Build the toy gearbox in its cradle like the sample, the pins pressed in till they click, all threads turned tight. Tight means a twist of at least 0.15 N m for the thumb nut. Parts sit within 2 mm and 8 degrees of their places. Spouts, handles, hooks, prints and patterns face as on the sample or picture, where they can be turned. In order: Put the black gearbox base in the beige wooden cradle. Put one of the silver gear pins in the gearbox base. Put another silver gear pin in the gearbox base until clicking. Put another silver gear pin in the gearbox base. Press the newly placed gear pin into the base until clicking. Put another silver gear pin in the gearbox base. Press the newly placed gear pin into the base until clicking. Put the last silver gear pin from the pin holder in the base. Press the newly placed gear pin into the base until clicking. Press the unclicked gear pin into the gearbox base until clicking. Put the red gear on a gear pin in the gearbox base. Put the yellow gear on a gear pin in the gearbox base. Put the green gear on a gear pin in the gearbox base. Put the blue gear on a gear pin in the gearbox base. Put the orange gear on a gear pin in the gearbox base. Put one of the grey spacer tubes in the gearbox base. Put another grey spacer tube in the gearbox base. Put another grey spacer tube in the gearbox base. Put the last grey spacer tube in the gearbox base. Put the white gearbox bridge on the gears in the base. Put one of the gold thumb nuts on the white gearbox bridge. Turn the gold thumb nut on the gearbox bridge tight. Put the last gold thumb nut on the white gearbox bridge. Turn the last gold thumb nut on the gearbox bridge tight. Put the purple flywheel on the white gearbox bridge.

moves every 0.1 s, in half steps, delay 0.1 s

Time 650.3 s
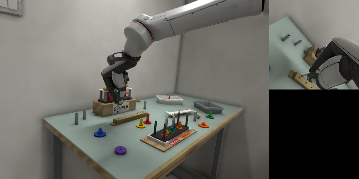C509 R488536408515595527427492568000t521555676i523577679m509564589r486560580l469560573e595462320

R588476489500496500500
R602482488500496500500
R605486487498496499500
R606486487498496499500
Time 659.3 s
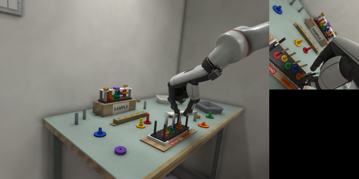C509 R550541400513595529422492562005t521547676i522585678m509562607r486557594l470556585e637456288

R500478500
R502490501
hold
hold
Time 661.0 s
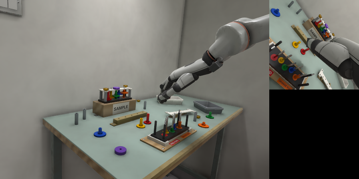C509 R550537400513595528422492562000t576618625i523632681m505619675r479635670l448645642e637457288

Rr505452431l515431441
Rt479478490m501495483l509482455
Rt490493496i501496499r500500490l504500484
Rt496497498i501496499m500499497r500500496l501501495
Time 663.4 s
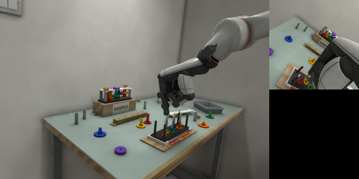C509 R533538381492599507427490568000t530562614i524568677m508562605r486557594l468555585e640457288

R502514501
R502512501
R503516499i500500501
R503516499
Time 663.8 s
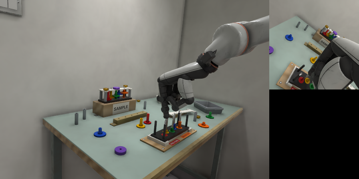C509 R533540381492599508427489568000t530562614i525566676m508562605r486557594l468555585e639457288

hold
Ri499504501
hold
Ri499505502
R504500497t500501500i499505502
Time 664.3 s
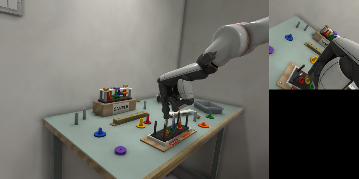C509 R533541381492599508427489568000t530562614i525565676m508562605r486557594l468555585e639457289

R504484497i499506502
R501474498
R500470500i500501500
R502478501i500498500
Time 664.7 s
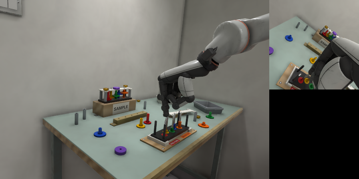C509 R533538381492599507427489568000t530563614i524570678m508562605r486557594l468555585e640457288

hold
hold
hold
Rt500501507i499509503m500499504
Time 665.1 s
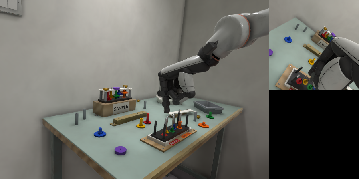C509 R533535381492599507427489568000t530563614i525567677m508562605r486557594l468555585e640457288

Rt498494532i499532506m499502524
Rt494466557i502556505m498529556l501500499
Rt493433552i506561500m500562562
Rt494431526i509552495m500574544l502501500
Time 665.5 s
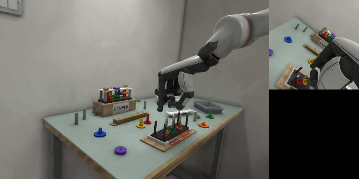C509 R533535381492599507427489568025t526544662i525606683m507576650r486557594l469555585e640457288

Rt498458504i507526496m502552515
Rt499484498i504517496m502528502
Rt499494499i502508498m501513499
hold
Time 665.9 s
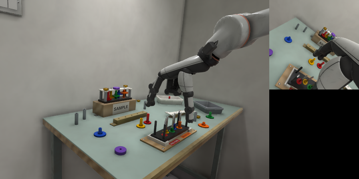C509 R533535381492599507427489568136t522487676i533644678m509645678r486557594l470556585e640457288

hold
Rm500501500
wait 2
R500488504t500507501i500493501m500497500
R497480512t500513501i500487501m500491500
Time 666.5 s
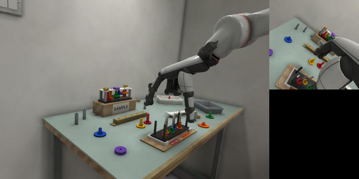C509 R533535381492599507427489568136t521485675i534649677m509649678r486557594l470556585e640457288

R491482531t500515501i500486501m500488500
R487494549498500499500t500512500i500488500m500488500
R481500571t500512500i500488500m500488500
R477500584498500499500t500513500i500489500m500488500
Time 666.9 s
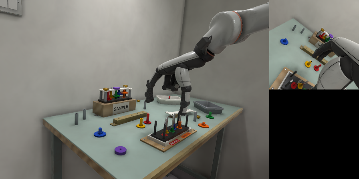C509 R531532387493600507427490568112t521501677i534632678m509637678r486557594l470556585e635456292

R475500592t500513500i500488500m500488500
R475500592501500498500t500511500i500488500m500488500
R477502584t500510500i500488500m500488500
R481506571500502500500t500509500i500488500m500488500
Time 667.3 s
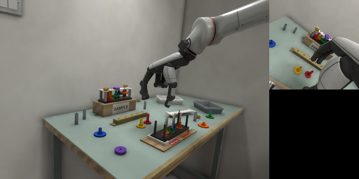C509 R525533407495600505426493567081t521517677i534616678m509621678r486557594l470556585e622455306

R487516554t500509500i500488500m500488500
R492528534t500509500i500488500m500488500
R497528516t500509500i500487500m500488500
R500524504t500509500i500487500m500488500
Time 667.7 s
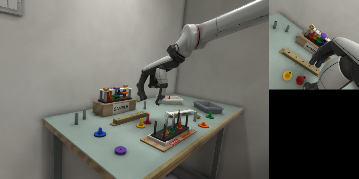C509 R521537419495600504427494568054t521528677i534601678m509605678r486557594l470556585e615456316

R503510499t500510500i500494500m500488500
Rt500510500i500495500m500490500
Rt500509500
R501498498t500504500
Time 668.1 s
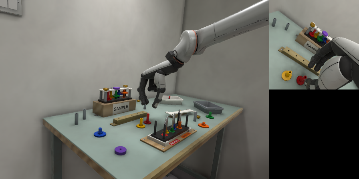C509 R521540420495600504427493568029t521540677i534590678m509590678r486557594l470556585e614456317

Rt500500499i500498500
R503502499t500504499i499497499m500497499r500500499l500500498
R504514497t500502500i500500499m500499500r500499500l500500499
R504530497i500501500
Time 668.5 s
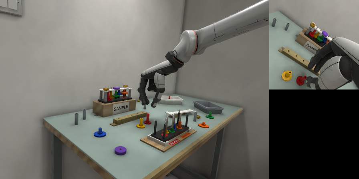C509 R521541420495600505427493568021t522544676i534586678m509587678r486557594l470556585e614456317

R502540496r500500501l501500501
R503544499
R503536499
R503528499
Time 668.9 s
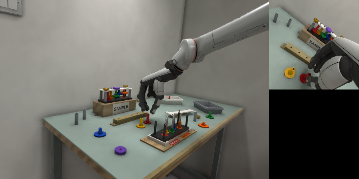C509 R521549419495600505427493568020t521546677i534587678m509586678r486557594l470556585e613457319

hold
hold
R503498499
hold
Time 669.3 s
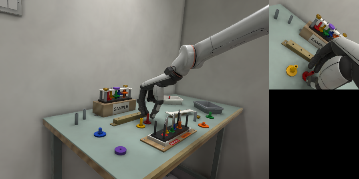C509 R521553419495600505427493568020t521546677i534587678m509586678r486557594l470556585e612457320

Rt500503500i500497500m500497500
Rt500505500i500495500m500495500
Rt500505500i500494500m500495500
Rt500505500i500494500m500495500
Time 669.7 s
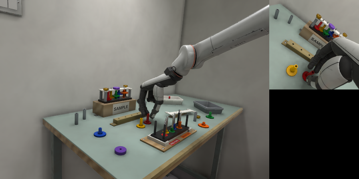C509 R521553419495600505427493568014t522548677i534585678m509584678r486557594l470556585e612457320

Rt500504500i500494500m500495500
Rt500504500i500494500m500495500
Rt500505500i500494500m500494500
Rt500503499i499499499m500499499r500500499l500500499
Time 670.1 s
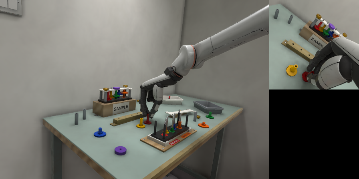C509 R521553419495600505427493568003t522553677i534577678m509578678r486557594l470556585e612457320

R501496498i499500499r500500496l500500497
R502482496t499503498m500500498l500500496
R503464495t499505499i500497500m500496499r500500496l501500496
R507446481r500501496l501501497
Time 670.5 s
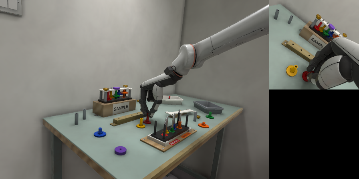C509 R521552419495600505427493568001t522555676i533576678m509578678r486557591l470556582e612457319

R513440464
R520438441
R524448423r499501498l500500499
R527448413
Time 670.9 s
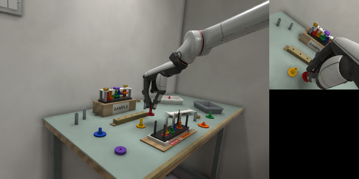C509 R524540412494600505427492568000t522555677i534575679m509577678r486558588l470557579e618455311

R527450413
R525454421
R521462430
R517472446
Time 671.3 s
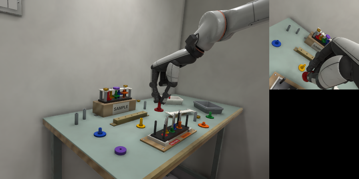C509 R529529394494600506427491568000t522555677i534575679m509577678r486558586l469557578e631455296

R513484460
R508502475
R504514487
R504512495
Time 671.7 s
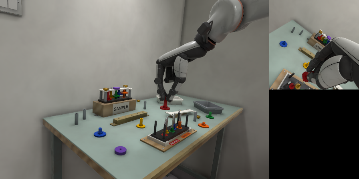C509 R532525385494600506427492568000t522555677i534575679m509577678r486558586l469557578e637456290

R503502499
hold
hold
R501500498
R502504496
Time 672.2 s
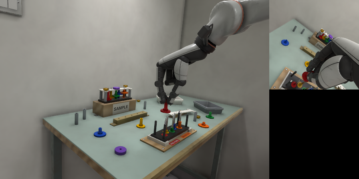C509 R532527384495600505427493568000t522555677i534575679m509577678r486558586l469557578e637456290

R503506495
R504506493
R504508493
R504508493
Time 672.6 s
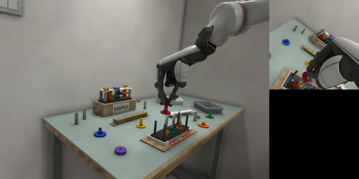C509 R532529383495600505427493568000t522555677i534575679m509577678r486558586l469557578e638456290

R502506492
R502506492
R503508495
R503508499
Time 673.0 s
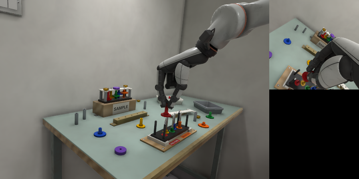C509 R532530381495600505427493568000t522555677i534575679m509577678r486558586l469557578e639457289

R502506501
R501506503
R501508503
R502508501
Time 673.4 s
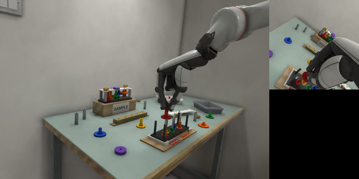C509 R533532381495600505427493568000t522555677i534575679m509577678r486558586l469557578e639457289

R503498499
hold
hold
hold
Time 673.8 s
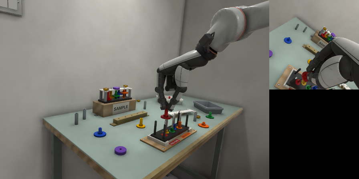C509 R533532382495600505427493568000t522555677i534575678m509577678r486558586l469557578e639457289

hold
hold
R502488505
R501478512
R500474513
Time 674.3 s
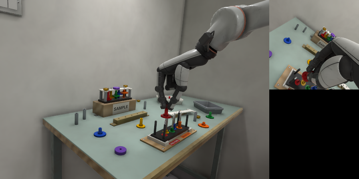C509 R533531382495600505427493568000t522555677i534575678m509577678r486558586l469557578e639457289

R500480513
R500486509
hold
R502498501
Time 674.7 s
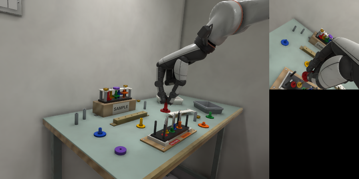C509 R532527385495600505427493568000t522555677i534575678m509577678r486558586l469557578e637456290

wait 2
R502502496
R503506495
R504508493
R504508493
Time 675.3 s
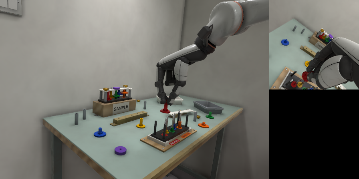C509 R532528384495600505427493568000t522555677i534575678m509577678r486558586l469557578e637456290

R504508493
R504506493
R504506493
R503508495
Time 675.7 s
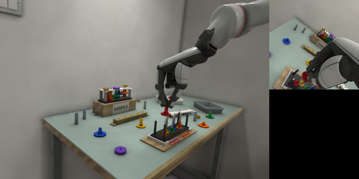C509 R533530383495600505427493568000t522555677i534575678m509577678r486558586l469557578e638457289

R502508496
R503504499
R503504499
hold
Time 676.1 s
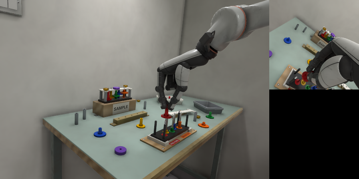C509 R533531382495600505427493568000t522555677i534575678m509577678r486558586l469557578e639457289

R502504501
R502504501
R501506498
R501508498
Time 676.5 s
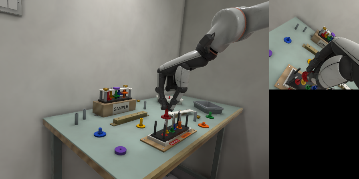C509 R533532382495600505427493568000t522555677i534575678m509577678r486558586l469557578e639457289

R502498501
hold
hold
hold
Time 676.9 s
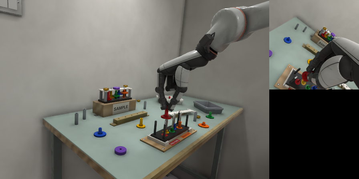C509 R533532382495600505427493568000t522555677i534574678m509577678r486558586l469557578e639457289

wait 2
R501484498
R501470498
R502472496
R503488495
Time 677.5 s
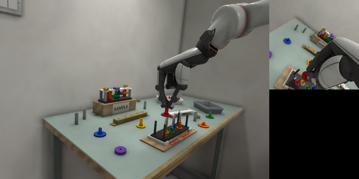C509 R533529382495600505427493568000t522555677i534574678m509577678r486558586l469557578e639457289

R502504496
R501516498
R500516500
R502506501
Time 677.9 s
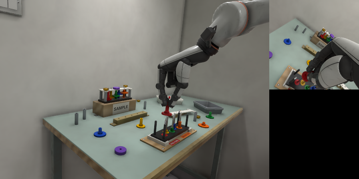C509 R533529381495600505427493568000t522555677i534574678m509577678r486558586l469557578e639457289

hold
R503498499
hold
R501500498503500499500
R501502498
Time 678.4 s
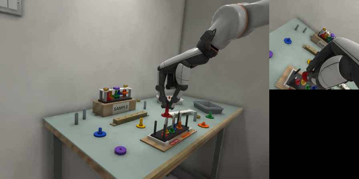C509 R533530381495600505427493568000t522555677i534574678m509577678r486558586l469557578e639457289

R502502496503500499500
R502502496504500497500
R502502496504500497500
R501502498503500499500
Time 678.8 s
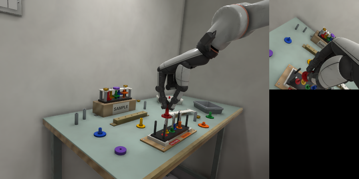C509 R533531380496600507427492568000t522555677i534574678m509577678r486558586l469557578e640457288

R500504500502500501500
R502506501
R504508502
R502508501
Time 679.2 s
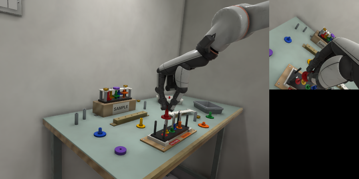C509 R533532380496600509427491568000t522555677i534574678m509577678r486558586l469557578e641457289

R502508501
R502510501
R502510501
R501510498
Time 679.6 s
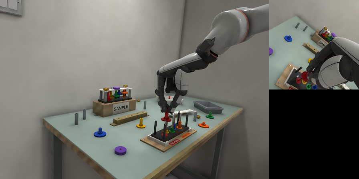C509 R533534381496600509427491568000t522555677i534574678m509577678r486558586l469557578e640457289

R501510498
R503510499
R502510501
R502510501
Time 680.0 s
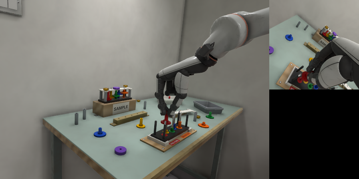C509 R533537380496600509427492568000t522555677i534574678m509577678r486558586l469557578e640457289

R503510499
R503510499
R502510501
R502512501
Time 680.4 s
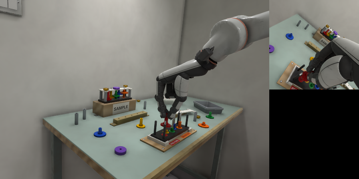C509 R533539380496600509427491568000t522555677i534574678m509577678r486558586l469557578e640457289

R503510499
R503510499
R500510500
R502510501
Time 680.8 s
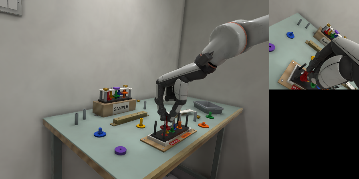C509 R533542380496600509427491568000t522555677i534575678m509577678r486558586l469557578e639457290

R503510499
R503510499
R502510501
R502510501
